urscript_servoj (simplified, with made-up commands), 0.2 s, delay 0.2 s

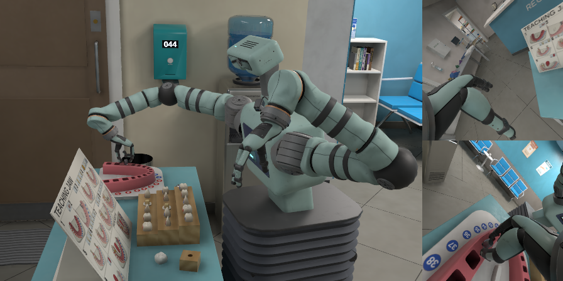R joints 93 71 -101 60 -109 134 -37, 487 -451 70, 1 0 -100, -99 17 -1, 13, tips 13 21 104, 13 57 105, 6 37 62. L joints 122 132 -67 127 140 -123 93, 318 448 360, 0 0 -100, -86 -50 0, 81, tips 13 10 103, 18 -89 104, 3 -90 105. Torso joints 183. Base. Camera 669 1290 736, -28 -91 -32, -96 28 3
right: servoj([1.6210, 1.2313, -1.7648, 1.0445, -1.8987, 2.3408, -0.6423])
right: rq_move(213)
right: set_thumb([0.013, 0.021, 0.104])
right: set_index([0.013, 0.057, 0.105])
right: set_middle([0.006, 0.037, 0.062])
left: servoj([2.1257, 2.2996, -1.1647, 2.2165, 2.4361, -2.1476, 1.6282])
left: rq_move(0)
left: set_thumb([0.013, 0.010, 0.103])
left: set_index([0.018, -0.089, 0.104])
left: set_middle([0.003, -0.090, 0.105])
set_torso([0.183])
set_base([0.000, 0.000, 0.0000])

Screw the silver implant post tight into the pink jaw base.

right: servoj([1.7712, 1.2779, -1.9180, 1.4106, -2.1544, 2.1505, -1.0291])
right: rq_move(212)
right: set_thumb([0.013, 0.022, 0.104])
right: set_index([0.012, 0.057, 0.105])
right: set_middle([0.005, 0.037, 0.062])
left: servoj([2.1259, 2.3002, -1.1642, 2.2164, 2.4372, -2.1478, 1.6280])
set_base([0.000, 0.000, 0.0002])
